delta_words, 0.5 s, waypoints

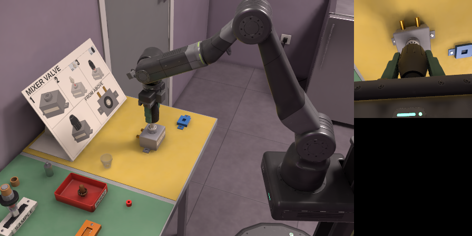R -70 837 1066, 0 100 -1, 44 1 90, 46. Camera 965, 1 62 78, 100 -2 0

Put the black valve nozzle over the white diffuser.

R left 2 down 23 close 10
